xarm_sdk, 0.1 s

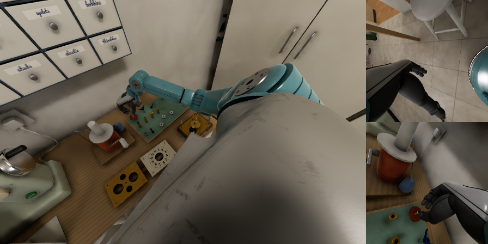R 574 -245 842, 1 1 -100, 87 50 1, 17, tips 15 31 124, 24 63 125, 6 63 125. L 103 306 611, -63 -10 -77, -52 -68 51, 96, tips 15 12 123, 21 -106 124, 4 -106 125. Base. Camera 104 -59 1362, 31 -46 -83, -83 -56 0
right.set_servo_cartesian([574.0, -245.1, 842.1, 179.5, -0.1, 119.9])
right.set_gripper_position(150)
right.move_thumb(15.0, 31.0, 124.4)
right.move_index(23.5, 62.8, 125.2)
right.move_middle(6.2, 63.1, 125.1)
left.set_servo_cartesian([102.9, 305.9, 611.0, 146.1, 22.6, -51.5])
left.set_gripper_position(850)
left.move_thumb(15.2, 11.9, 123.1)
left.move_index(21.2, -105.6, 124.3)
left.move_middle(4.1, -106.2, 125.3)
base.move(0.0, 0.0, 0.0)

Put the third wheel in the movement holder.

right.set_servo_cartesian([574.8, -246.5, 830.7, 179.8, -0.1, 119.9])
right.set_gripper_position(181)
right.move_thumb(15.0, 29.1, 124.4)
right.move_index(23.5, 64.8, 125.2)
right.move_middle(6.2, 65.1, 125.1)
base.move(0.0, 0.1, 0.0)
